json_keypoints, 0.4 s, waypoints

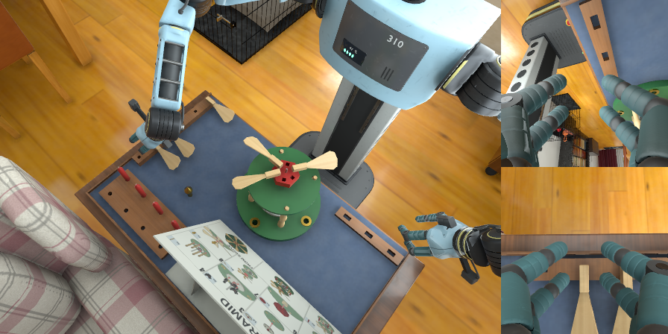R 549 -352 78, -1 -54 -84, -100 0 1, 31, tips 19 -24 131, 19 24 131, -19 24 131, -19 -24 131. L 314 323 147, -15 -41 -90, 93 -35 0, 33, tips 19 24 131, 19 -25 131, -19 -25 131, -19 24 131. Base. Camera 727 169 884, -34 -28 -90, -68 73 3
{"right": {"points": [549.7, -287.3, 178.9, 574.8, -352.0, 77.7, 523.3, -351.9, 78.0], "thumb": [18.6, -23.9, 131.3], "index": [18.6, 23.8, 130.7], "middle": [-18.6, 24.1, 131.1], "ring": [-18.6, -24.3, 131.3]}, "left": {"points": [332.2, 372.0, 255.3, 338.4, 313.7, 147.3, 288.9, 332.4, 147.3], "thumb": [18.6, 24.1, 130.9], "index": [18.6, -25.1, 131.2], "middle": [-18.6, -24.9, 131.0], "ring": [-18.6, 24.3, 130.9]}, "base": [0.0, 0.0, 0.000]}

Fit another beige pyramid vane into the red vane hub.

{"right": {"points": [550.3, -290.4, 159.4, 569.8, -355.3, 58.3, 529.7, -355.2, 58.4], "thumb": [18.6, -16.5, 131.3], "index": [18.6, 19.1, 131.7], "middle": [-18.6, 19.1, 131.1], "ring": [-18.6, -17.2, 131.3]}, "left": {"points": [332.4, 372.0, 255.2, 338.8, 313.5, 147.2, 288.8, 332.5, 147.2], "thumb": [18.6, 24.2, 130.8], "index": [18.6, -25.6, 131.0], "middle": [-18.6, -24.5, 131.0], "ring": [-18.6, 24.9, 130.9]}, "base": [0.0, -0.1, 0.000]}
